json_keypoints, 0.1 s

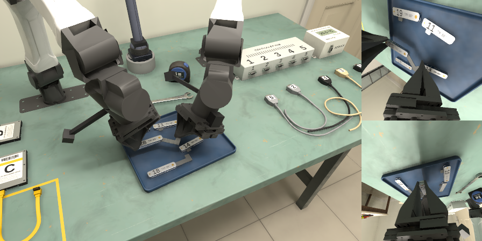R 381 -139 898, 1 41 -91, -100 0 -1, 14. L 384 -28 891, 11 -45 -89, -10 88 -46, 0. Camera 774 -198 1363, -64 30 -71, 41 91 1
{"right": {"points": [379.6, -188.0, 1007.6, 397.7, -138.6, 898.5, 363.7, -138.5, 898.2]}, "left": {"points": [370.8, 25.8, 997.6, 383.2, -19.0, 886.5, 385.3, -36.6, 895.7]}}

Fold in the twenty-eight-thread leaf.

{"right": {"points": [378.8, -186.0, 1007.8, 391.8, -136.7, 898.5, 367.9, -136.6, 898.3]}, "left": {"points": [397.5, 27.6, 994.9, 407.6, -24.2, 886.7, 409.7, -41.2, 896.9]}}
